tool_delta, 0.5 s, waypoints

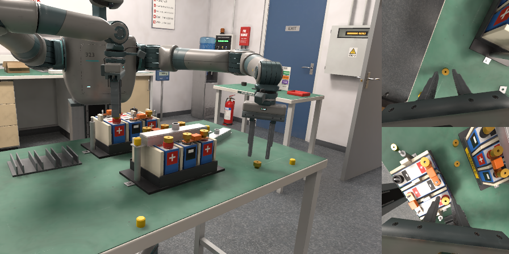R -241 232 1004, 1 100 1, 9 1 -100, 35. L 238 327 923, 0 100 0, -95 0 30, 44. Base. Camera 378, 1 26 97, 100 -5 0

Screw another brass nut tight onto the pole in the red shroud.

R500501500500501464500 L500500500 B500500500
